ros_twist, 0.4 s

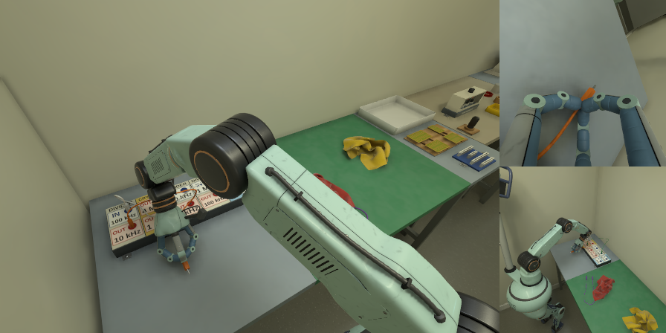R 474 27 30, -53 27 -81, 4 96 29, 2, tips 0 -10 131, 5 3 129, -8 6 132. Base. Camera 136 206 671, 43 -62 -66, -81 -58 1

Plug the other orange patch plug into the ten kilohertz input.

twist: {linear: {x: 0.002, y: -0.001, z: 0.038}, angular: {x: 0.00, y: 0.00, z: 0.00}}
gripper: {position: 0.000}
thumb: {thumb_x: 0.000, thumb_y: 0.000, thumb_z: 0.000}
index: {index_x: 0.000, index_y: 0.000, index_z: 0.000}
middle: {middle_x: 0.003, middle_y: -0.001, middle_z: 0.001}
cmd_vel: {linear: {x: 0.000, y: 0.000}, angular: {z: 0.000}}
